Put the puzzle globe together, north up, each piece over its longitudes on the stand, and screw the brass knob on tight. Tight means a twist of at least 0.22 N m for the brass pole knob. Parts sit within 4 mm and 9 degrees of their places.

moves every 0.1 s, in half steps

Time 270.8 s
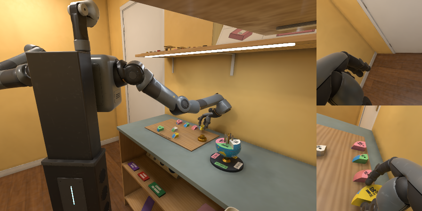C514 R579604515472596501479493598067t516533622i527579623m506653601r484590622e524551449 L309520535501600500494500400096t517513622i529394623m506393625r482393621e286515433

R504434429501550502500t502500499i500502501r500495499
R508432412500564500500t502500500
R508442417500560500500
R503468454501532502500
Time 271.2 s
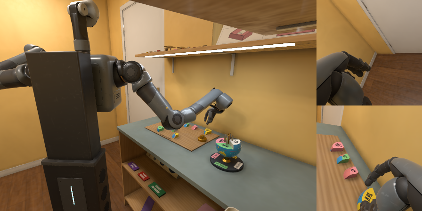C514 R580590498475596513521492597067t517534622i527581624m506653601r484585621e513562429 L309520534501600500494500400096t517513622i529394623m506393625r482393621e287515433

hold
hold
R502504503498500501500
R502500499
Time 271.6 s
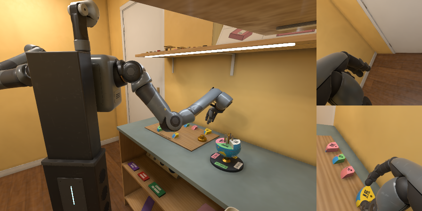C514 R580589498475596514525492597067t517534622i527581624m506653601r484585621e512563428 L309520535501600500494500400096t517513622i529394623m506393625r482393621e287515433

hold
R500500500500498500500
R505500507499490498500
R512504514499480496500
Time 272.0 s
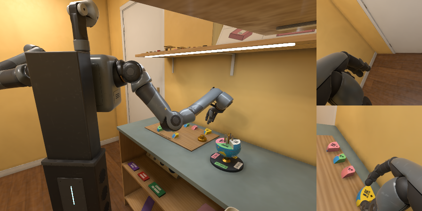C514 R581589498475596513522493597067t517534622i527581624m506653601r484585621e513562428 L309520534501600500494500400096t517513622i529394623m506393625r482393621e287515433

R519516521500464493500
R525532526499452491500
R528546530500450490500
R523554526502454492500
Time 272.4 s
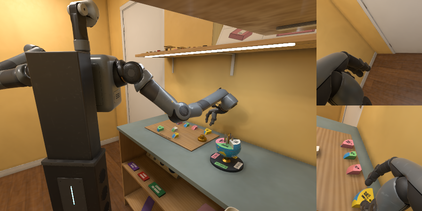C514 R586596503478597505488492599067t517534622i527581624m506653601r484585621e524553438 L309520534501600500494500400096t517513622i529394623m506393625r482393621e287515433

R516548516502468492500
R510534508501482494500
R504518502
hold
